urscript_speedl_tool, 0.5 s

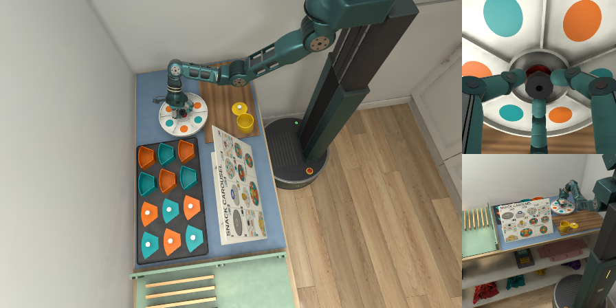R -304 1060 649, 0 100 1, 35 -1 94, 34, tips 0 -26 152, 21 12 152, -22 13 152. Base. Camera 1117, -6 93 37, 100 6 0

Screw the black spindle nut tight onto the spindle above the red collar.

speedl(in_tool([-0.001, -0.002, 0.001, 0.01, 0.00, -1.10]), a=5)
rq_move(224)
set_thumb([0.000, 0.020, -0.005])
set_index([-0.021, -0.010, -0.006])
set_middle([0.020, -0.012, -0.007])
set_base([0.000, 0.000, 0.000])
